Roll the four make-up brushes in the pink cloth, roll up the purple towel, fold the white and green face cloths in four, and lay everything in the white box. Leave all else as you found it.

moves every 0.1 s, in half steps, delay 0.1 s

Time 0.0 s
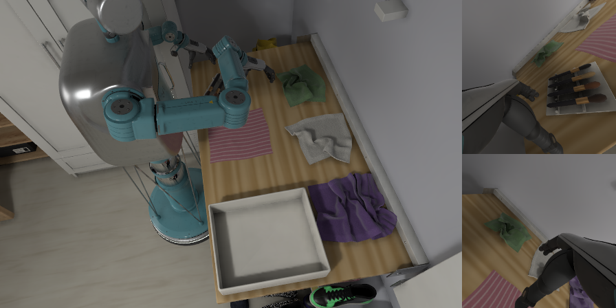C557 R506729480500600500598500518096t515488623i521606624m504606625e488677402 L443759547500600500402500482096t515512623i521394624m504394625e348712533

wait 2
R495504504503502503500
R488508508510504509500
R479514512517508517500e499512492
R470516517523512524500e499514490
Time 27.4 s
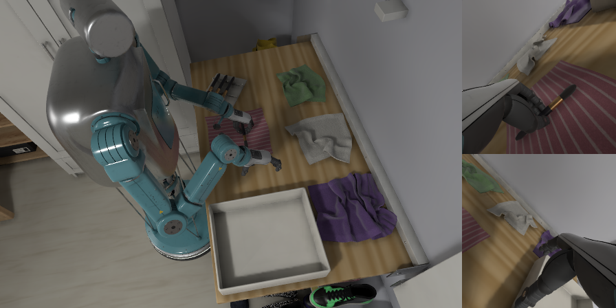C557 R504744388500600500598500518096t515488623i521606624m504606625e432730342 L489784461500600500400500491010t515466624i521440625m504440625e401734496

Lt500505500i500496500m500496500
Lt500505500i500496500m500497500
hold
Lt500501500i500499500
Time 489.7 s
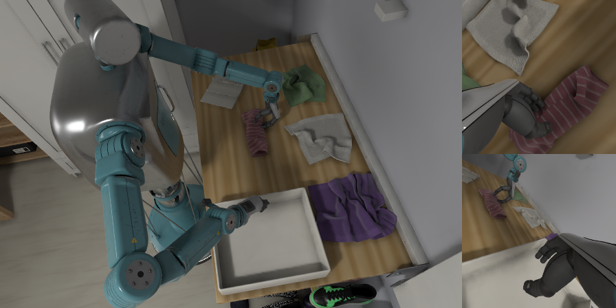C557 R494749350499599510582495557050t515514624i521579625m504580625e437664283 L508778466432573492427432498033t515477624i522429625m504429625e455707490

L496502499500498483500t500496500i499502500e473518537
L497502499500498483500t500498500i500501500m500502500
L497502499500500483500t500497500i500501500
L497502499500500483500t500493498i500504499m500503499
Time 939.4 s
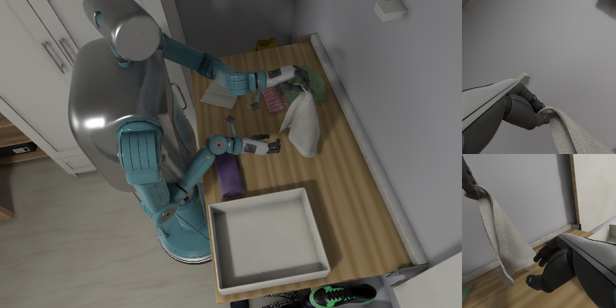C557 R517745420557553563576494436029t515525624i521569625m504569625e420735355 L546697438576564505436576489000t516463625i523449626m505452625e460714492

hold
hold
hold
hold
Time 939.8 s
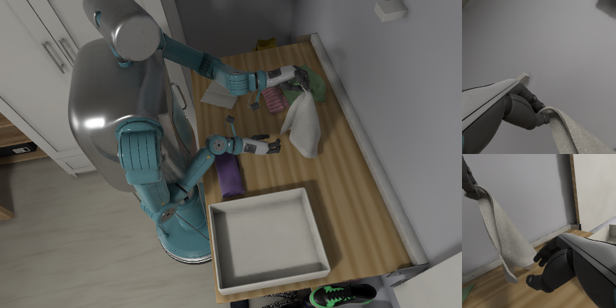C557 R517745420557553563576494436029t515525624i521569625m504569625e420735355 L546697438576564505436576489000t516463625i523449626m505452625e460714492

hold
hold
hold
hold
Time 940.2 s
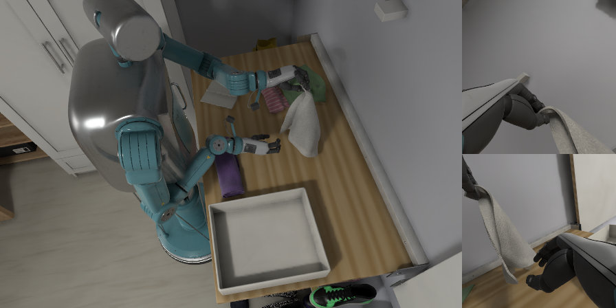C557 R517745420557553563576494436029t515525624i521569625m504569625e420735355 L546697438576564505436576489000t516463625i523449626m505452625e460714492

hold
hold
hold
hold
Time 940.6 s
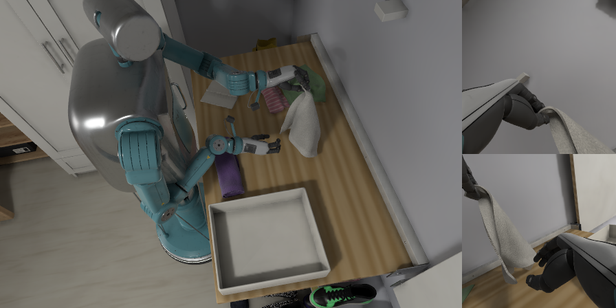C557 R517745420557553563576494436029t515525624i521569625m504569625e420735355 L546697438576564505436576489000t516463625i523449626m505452625e460714492

hold
hold
hold
hold
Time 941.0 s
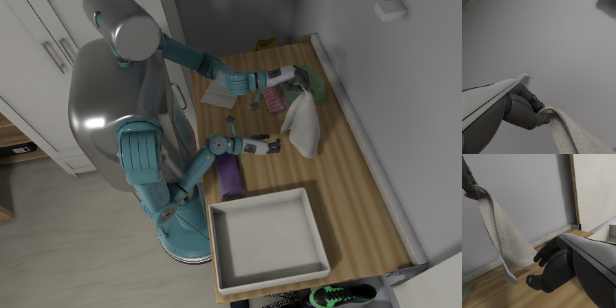C557 R517745420557553563576494436029t515525624i521569625m504569625e420735355 L546697438576564505436576489000t516463625i523449626m505452625e460714492

hold
hold
hold
R503504508506498498500
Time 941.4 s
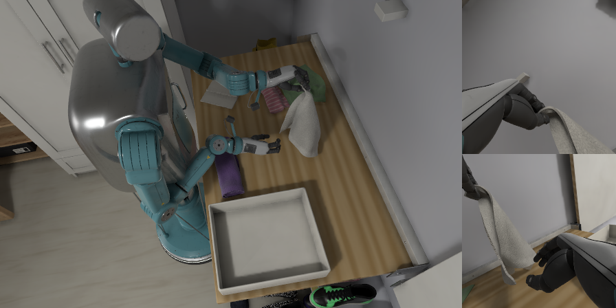C557 R517745420557553563576494436029t515525624i521569625m504569625e420735355 L546697438576564505436576489000t516463625i523449626m505452625e460714492

R503508514509498497500e512502492
R506512521513496493500e522502486
R510514528514496491500e531502487
R513516529512496492500e535502492
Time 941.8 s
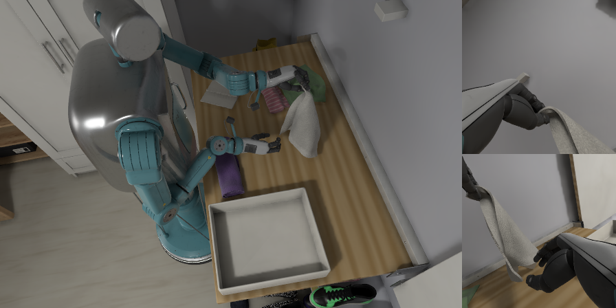C557 R518746423557546568577496437029t515525624i521569625m504569625e424736353 L546697438576564505436576489000t516463625i523449626m505452625e460714492

R515516529509498495500e539502497
R516514528e541502502
R518514527e534500511
R520516525
